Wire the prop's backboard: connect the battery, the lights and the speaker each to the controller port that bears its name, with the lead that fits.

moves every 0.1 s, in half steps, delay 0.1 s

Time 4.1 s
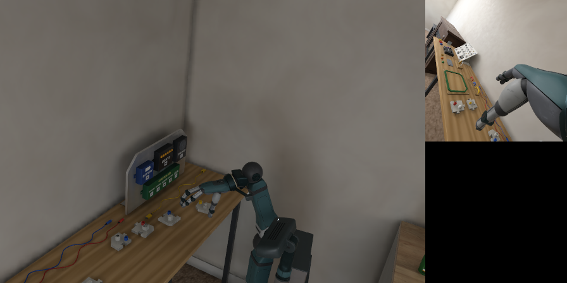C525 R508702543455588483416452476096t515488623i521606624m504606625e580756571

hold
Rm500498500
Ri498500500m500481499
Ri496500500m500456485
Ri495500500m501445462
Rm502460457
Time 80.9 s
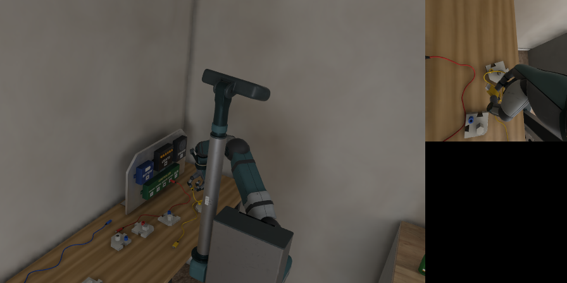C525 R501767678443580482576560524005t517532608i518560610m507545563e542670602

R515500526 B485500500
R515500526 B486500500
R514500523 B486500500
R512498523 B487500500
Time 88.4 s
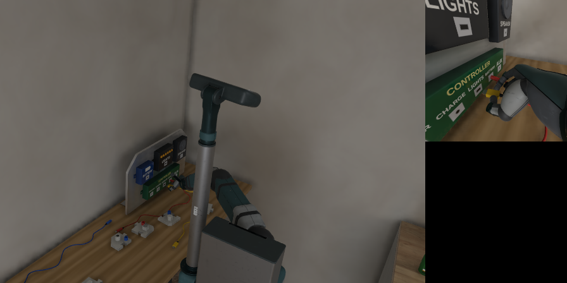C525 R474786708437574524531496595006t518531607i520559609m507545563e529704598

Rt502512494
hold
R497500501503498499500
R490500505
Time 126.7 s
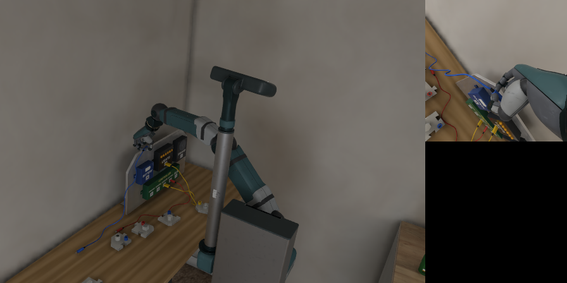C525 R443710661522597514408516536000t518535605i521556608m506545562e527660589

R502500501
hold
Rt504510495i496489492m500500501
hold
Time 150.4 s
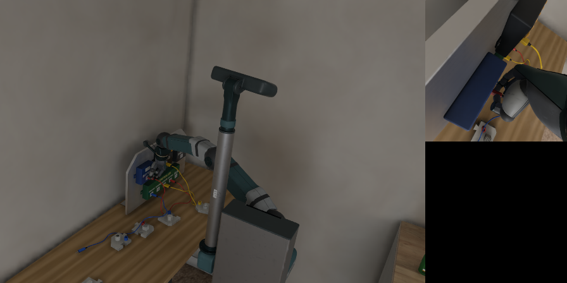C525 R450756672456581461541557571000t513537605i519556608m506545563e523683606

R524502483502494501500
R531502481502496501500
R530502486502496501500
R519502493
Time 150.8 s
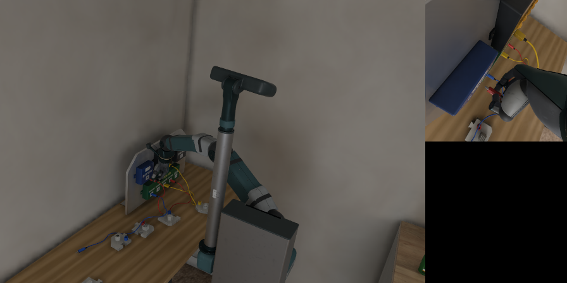C525 R455757669456581461538556574000t516536605i519556608m506545563e526674603

hold
R503500499
hold
R499498497
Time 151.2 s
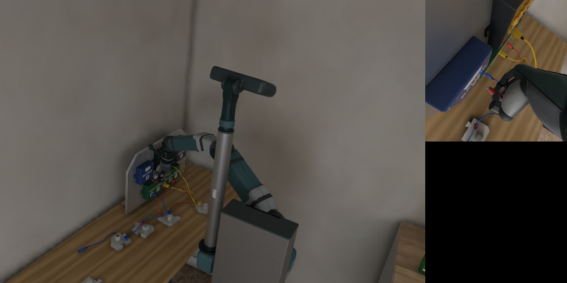C525 R457757668456581461538556574000t516536605i519556608m506545563e528672602

hold
hold
hold
R489498509
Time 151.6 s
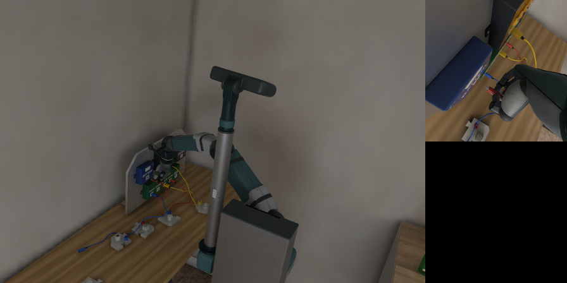C525 R456757668456581461538556574000t516536605i519556608m506545563e528672602

R477496518t504522484
R476498515
R484498510
R492498504
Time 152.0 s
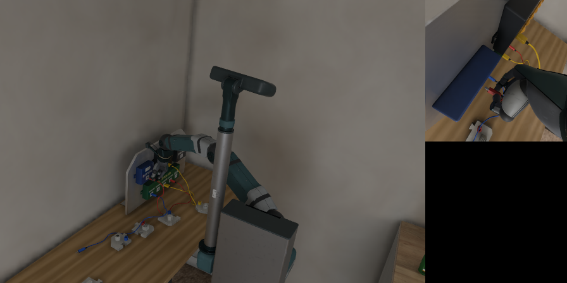C525 R452757671456581461538556574000t514537605i519556608m506545563e525677604

R496500501
R496498501
R497494501
R499498502
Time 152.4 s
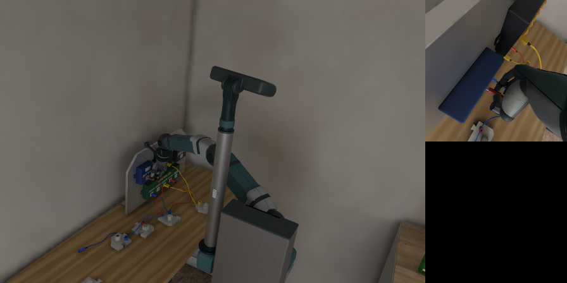C525 R451756671456581461538556574000t513537605i519556608m506545563e525678604

R499502502
R500504500
R498504499
hold
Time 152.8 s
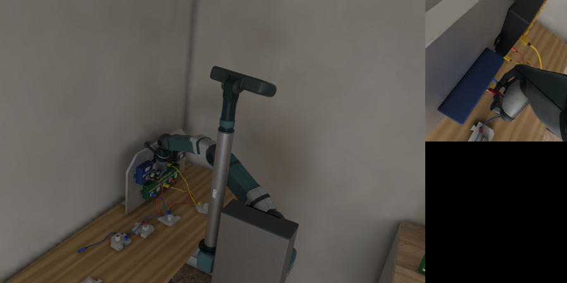C525 R451757672456581461538556574000t513537605i519556608m506545563e524679604

R497496501
hold
R495498503
hold
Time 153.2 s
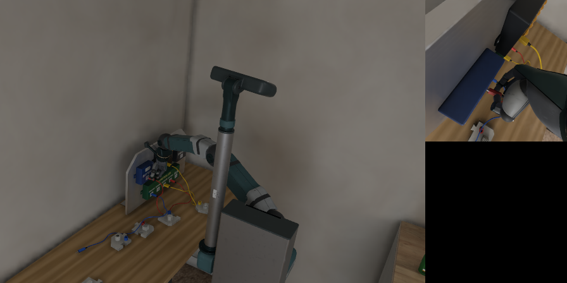C525 R451757672456581461538556574000t512537605i519556608m506545563e524679605

hold
hold
R508500494t508520487i505478484
R516502488t507517489i504481486
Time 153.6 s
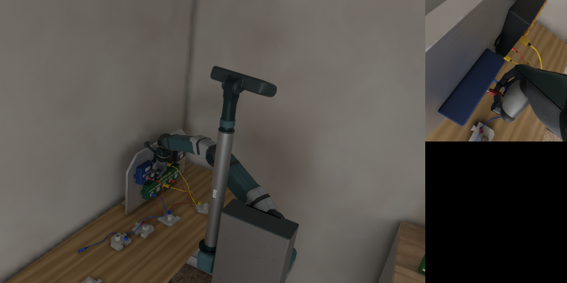C525 R451757672456581461538556574000t512537605i519556608m506545563e524680605

R516502488t506515491i503483489
Rt506514492i503484490
R502500501t506513493i503485491
Rt505512493i502486491
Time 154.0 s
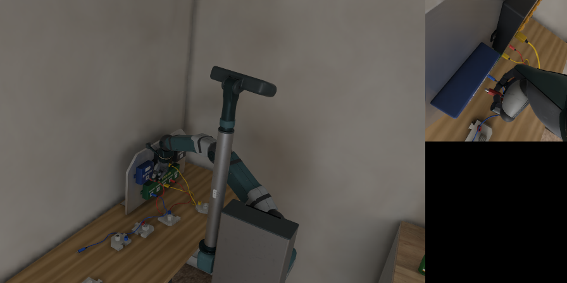C525 R453757670456581461538556574000t512537605i519556608m506545563e526676603

Rt505512493i502487492
hold
Rt504511494i501488493
hold
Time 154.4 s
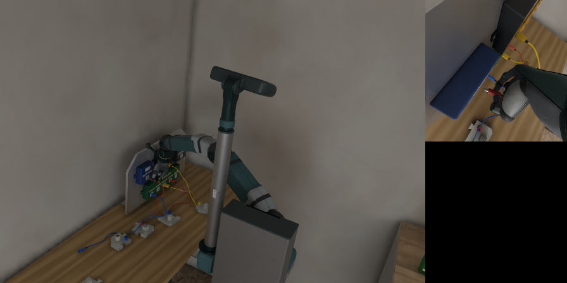C525 R453757670456581461538556574000t513536605i520555608m506545563e526676603

hold
hold
hold
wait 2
Rt505510495i500490494
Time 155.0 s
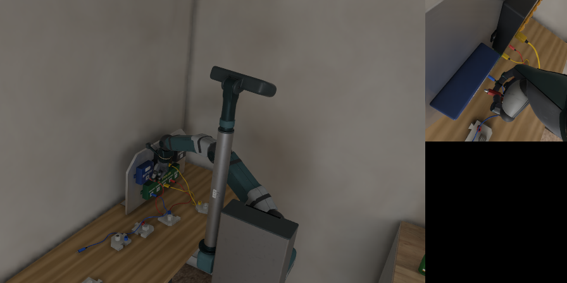C525 R453757670456581461538556574000t512536605i521555608m506545563e526676603

Rt505508496i500492496
Rt505506496i500493496
Rt504506497i500494497
Rt503505497i499494497
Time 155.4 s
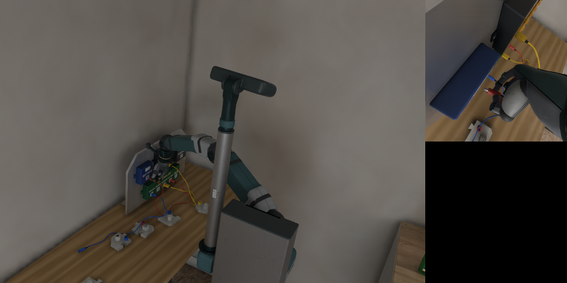C525 R453757670456581461538556574000t514536605i520556608m506545563e526676603

Ri499494497
Rt502504498
hold
hold
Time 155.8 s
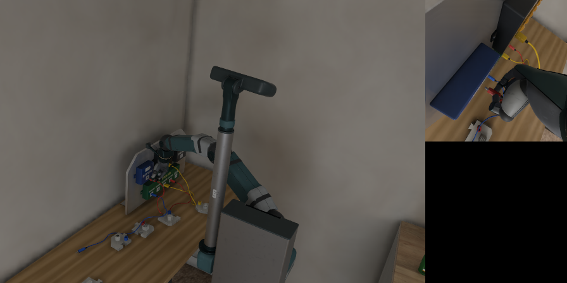C525 R453757670456581461538556574000t515535605i518557609m506545563e526676603

R495498503497506497500t502505497i502493495
R492494504491512495500t502509495i502490493
R492496504t502510495i502489493
R492498504t502511495i502488494
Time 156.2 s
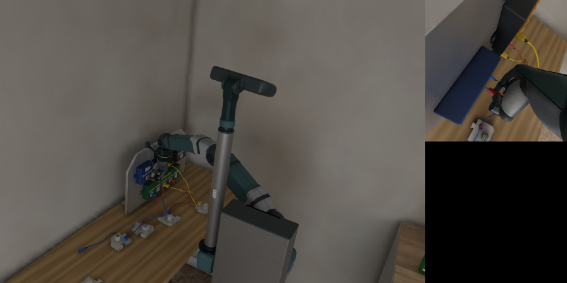C525 R452756671456581460543558570000t514536605i518556608m506545563e525679604

R495500503
R496500501
R497498501i498491494
R499496502
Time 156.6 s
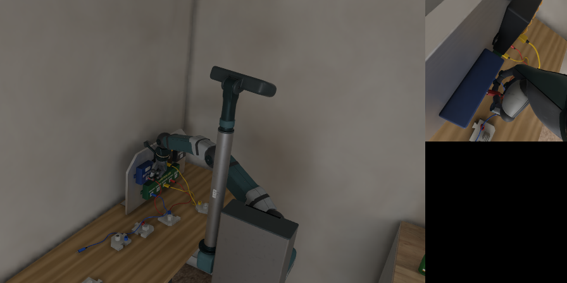C525 R451757671456581460543558570000t512536605i523554608m506545563e524681605

R500498500
R500502500
R498504499
R498506499
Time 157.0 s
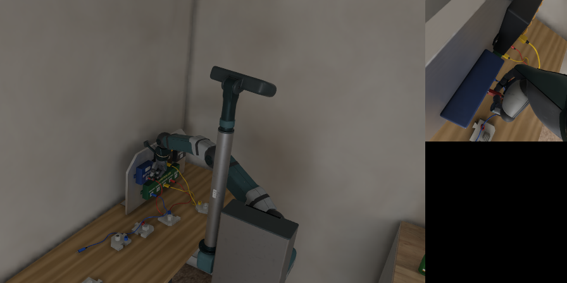C525 R451756671456581460543558570000t512536605i519555608m506545563e524682605

R497502501
R497498501
hold
R495498503
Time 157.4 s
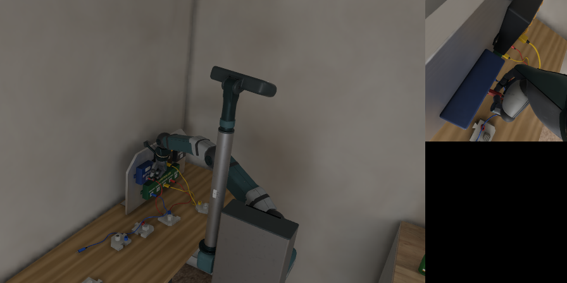C525 R451757671456581460543558570000t512536605i519556608m506545563e523682605

hold
hold
hold
R497498501496504499500
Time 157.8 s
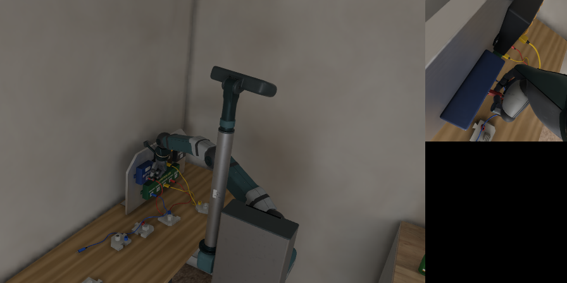C525 R451757672456581460543558569000t511536605i519556608m506545563e523683606

R497498503495506496500
R499500504495508496500
R499500504495508496500
R497500503497506497500
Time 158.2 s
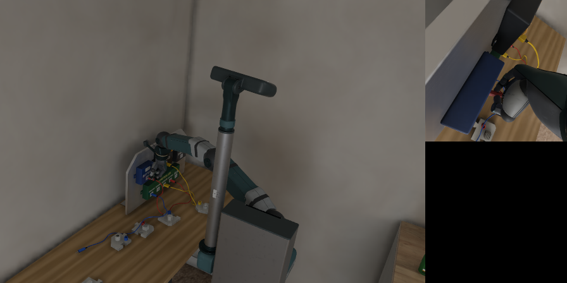C525 R451756672456580460547559566000t511536605i519555608m506545563e523685606

R497502501497504497500
hold
R497504501
R497504501t507511494i502490494
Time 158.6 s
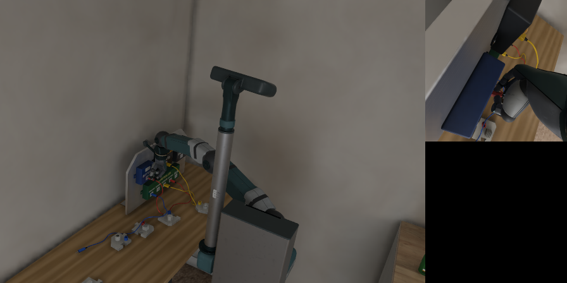C525 R451757672456580459550559563000t510536605i519555608m506545563e522688607

hold
hold
R496498501
R496496501
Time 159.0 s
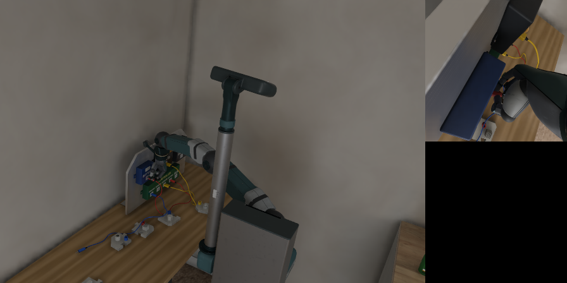C525 R451757672456580459550559563000t511536605i520555608m506545563e522689607

hold
R495498503
R493498502
hold
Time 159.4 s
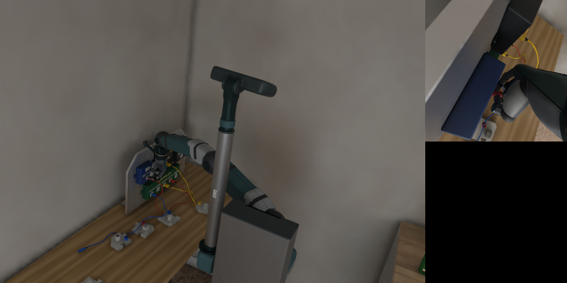C525 R451757672456580459550559563000t511536605i520555608m506545563e522689607

hold
hold
R501498498503496503500
R509498492507490504500t508509495i500492496
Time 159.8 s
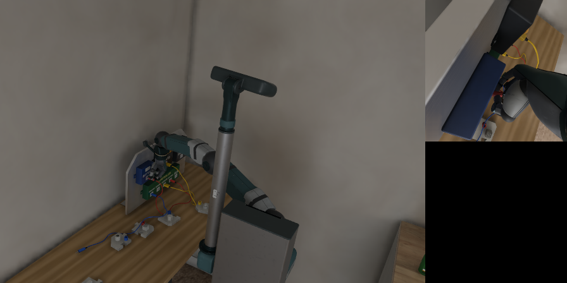C525 R451757672456580459550559563000t511536605i520555608m506545563e521689607

R514498490509488505500t508508496i500493497
R516500490507490504500t505507496i500494497
R512500495505494504500t503507496
R505500497t501506497i501494497
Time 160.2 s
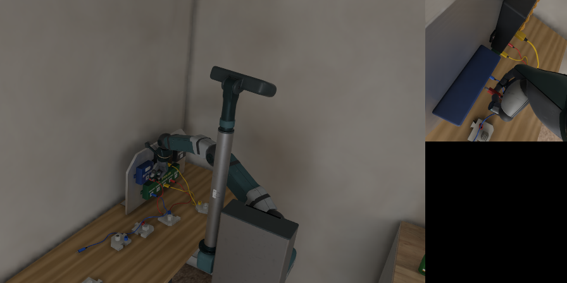C525 R453757670456581460542557570000t516536605i518557609m506545563e524679605

hold
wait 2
Rt501505497
hold
hold
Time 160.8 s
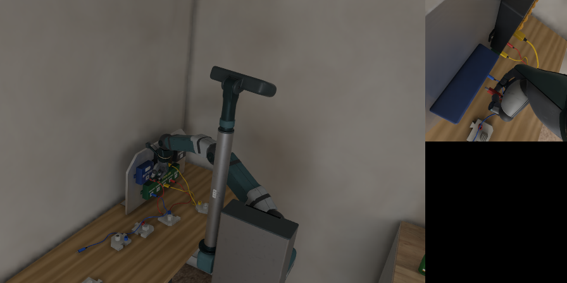C525 R453757670456581461542557570000t516535605i518557609m506545563e525677604

R497500503
R492500506
R492500506
R493498502
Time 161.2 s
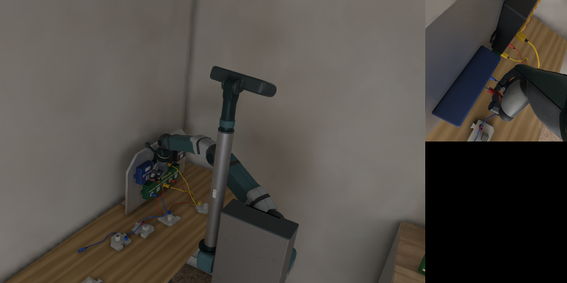C525 R452757671456581461542557570000t516535605i518557609m506545563e525679605

R496500501
R497500501500498500500
R497502501t500504498
R499502502500500500500
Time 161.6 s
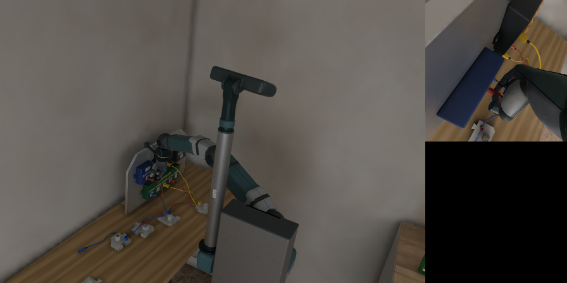C525 R451757671456581460541557571000t516535605i518557609m506545563e524681605

R500500500
R500496500
hold
R499496502
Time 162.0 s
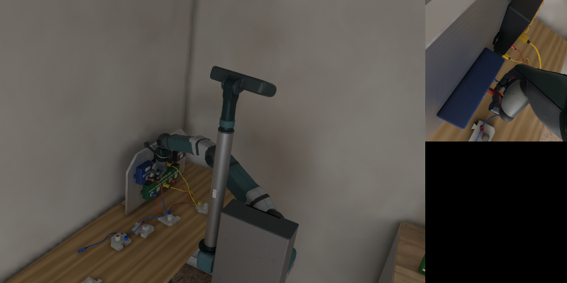C525 R451757671456581460542557571000t515535605i518557609m506545563e524681605

R497498501
hold
R498502499
R497502501
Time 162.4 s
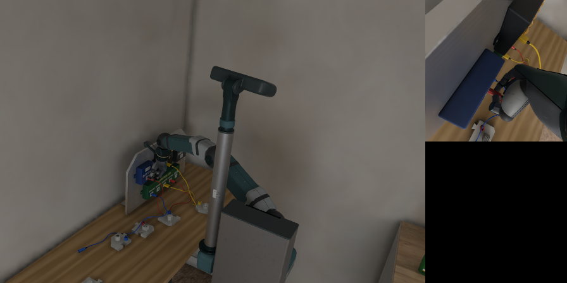C525 R451757672456581460542557571000t515535605i518557609m506545563e524681605

R497500501
hold
R498500499
hold
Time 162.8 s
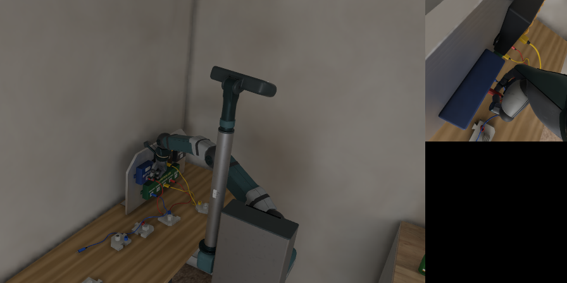C525 R451757672456581460542557571000t514535605i518557609m506545563e524682605

hold
Rt502505498i502492495
R496498501t502509496i503488493m500500501
Rt502512494i503486491
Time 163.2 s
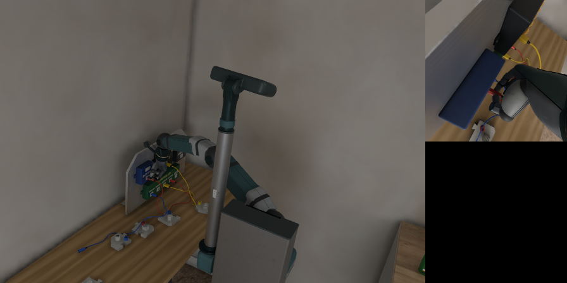C525 R451757672456581460542557571000t515535605i519557609m506545563e524682605

R494498500m500501500
R492496499500498500500i500487492m500500499
R492498499
R491498501
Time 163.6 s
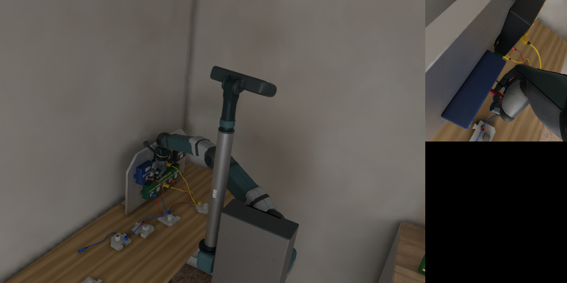C525 R450756672456581460542557571000t513536605i519556608m506545563e523682605

R489498501
hold
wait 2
R490498499498502499500t505518490i504481487
R488498498497506497500t506523485i505476482
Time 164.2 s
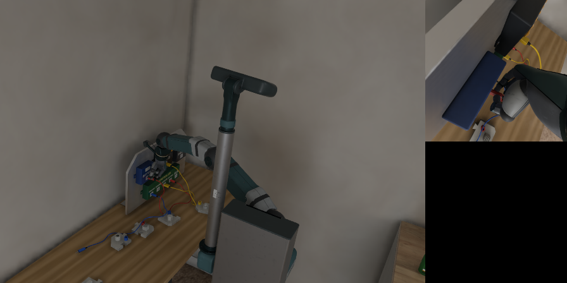C525 R450756672456581460542557570000t513536605i519556608m506545563e523683606

R485498500495506496500i506476481
R484498499497504497500t507523485
R481498500498502499500
R484498499498502499500
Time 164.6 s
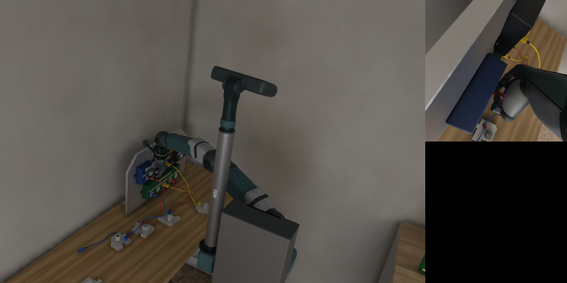C525 R449756672456580460546559566000t512537605i518556608m506545563e522688607

R483498501500500500500t509522485
R481498500
R481498500
R485496501
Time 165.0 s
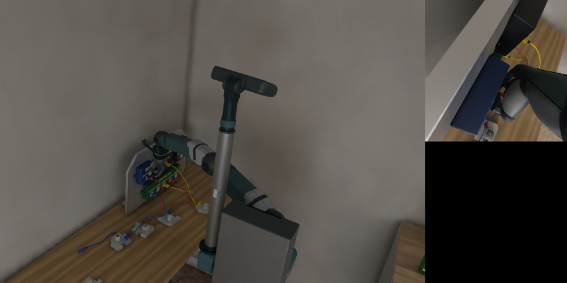C525 R448756673456580460548559565000t512537605i518557608m506545563e521691607

R485496500
hold
hold
hold
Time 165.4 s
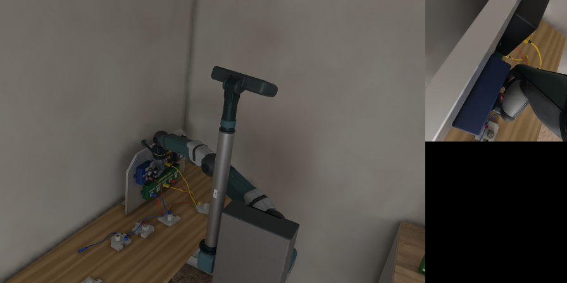C525 R448756673456580460548559565000t512538605i518557608m506545563e520692608

R496498501
R505500497502496501500
R505500497
Rt506518489i505481487
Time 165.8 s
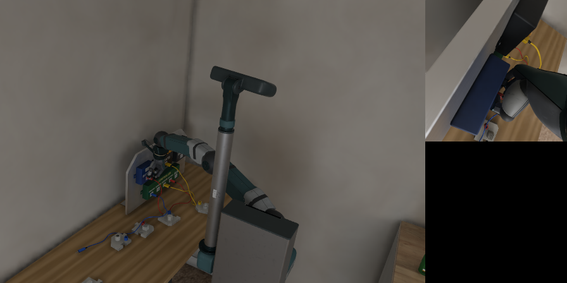C525 R449756672456580460547559566000t514537605i519556608m506545563e521689607

Rt501507497i501493497
R503500499t499499500i500501500
Rt499497500i500503500
Rt499496500i499504500
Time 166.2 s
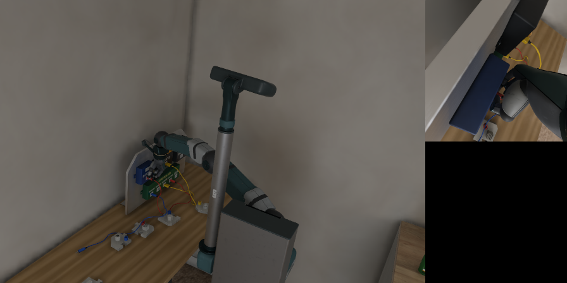C525 R449756672456580460546559566001t513535606i518558609m506545563e521688607

Rt501491501i499509499m500499505
Rt503491502m500498507
Rt504497500i500504499m500499508
R500496500t503499500i500502500m500500506
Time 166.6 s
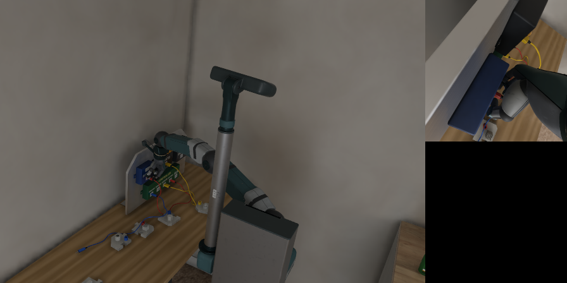C525 R449757672456580460547559566013t515526607i517566608m506543568e521688607

R513482504500502500500m500501504
R534468507500504500500
R556468495500506500500
R569476482500506500500m500500501
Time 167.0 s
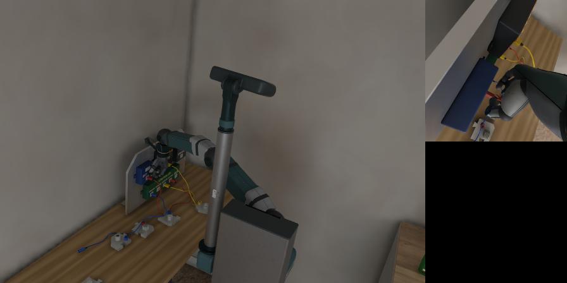C525 R454752673455580461548559565014t517526607i517567608m506544573e524684607

R564484477500506500500
R552490481500504500500
R528496490
R509500497
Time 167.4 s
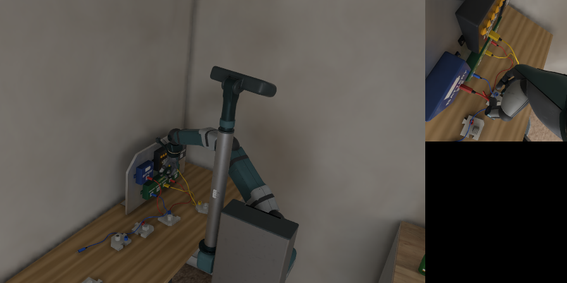C525 R466749669454580463550559564014t517526607i517567608m506544574e532667602

hold
hold
R488502479504490501500
R472506455509478505500
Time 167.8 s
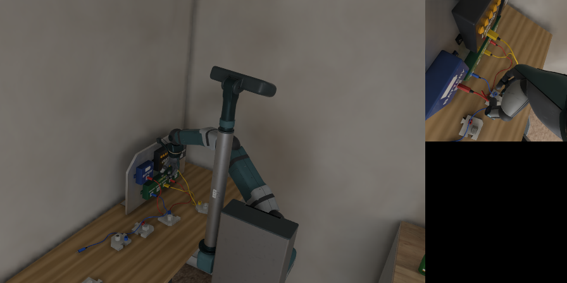C525 R466750669454580462550559564014t517526607i517567608m506544574e532666601

R456508429512466508500
R446510413516458509500
R439514403520452511500
R434516399520450511500
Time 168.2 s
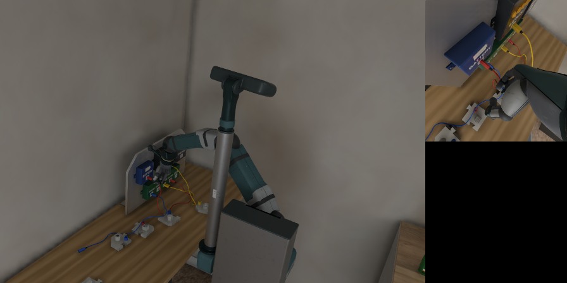C525 R456752653460582459527553580014t517526607i517567608m506544574e531660594

R429520399522448511500
R424526402522448511500
R419534407522452511500
R414542414520454511500
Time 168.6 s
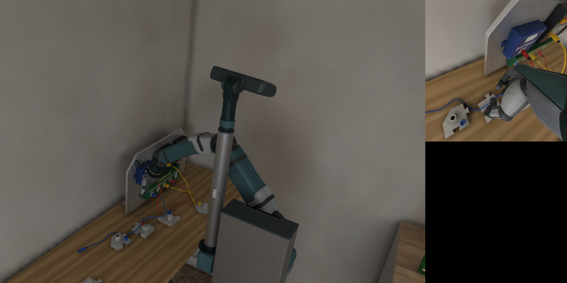C525 R441757632469586459490540591014t517526607i517567608m506544574e527657584

R414550422520456511500
R409556429520460511500
R408560434518462510500
R406564438518464510500
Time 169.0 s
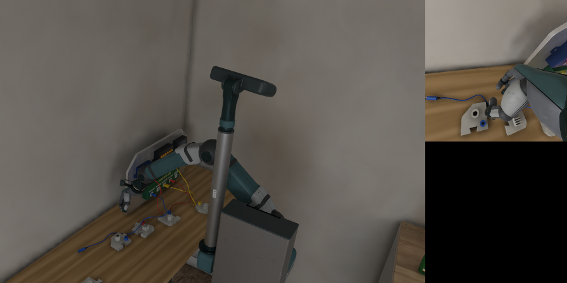C525 R423768617476590463458525587014t517526607i517567608m506544574e517663579

R408564441519466512500
R408564441519468512500
R415560443517470512500
R424556450515474511500
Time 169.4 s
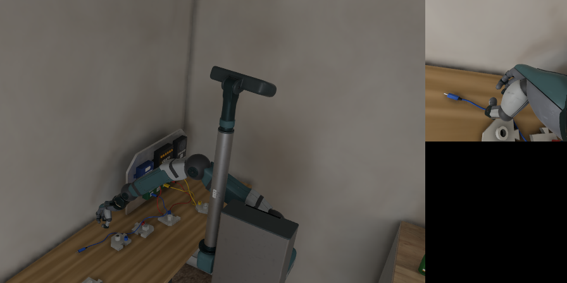C525 R404782604478593469436510576014t517526607i517567608m506544574e505678576

R439544461512480508500
R457532471508486507500
R476516484504492506500
hold
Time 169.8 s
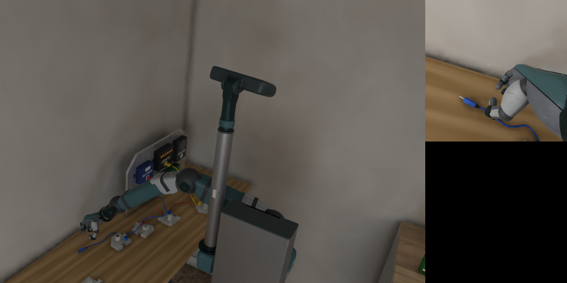C525 R392790597478594474426501567014t517526607i517567608m506544574e498692572

hold
hold
R502510480500498500500
R503520457500494500500
R501530450500492500500
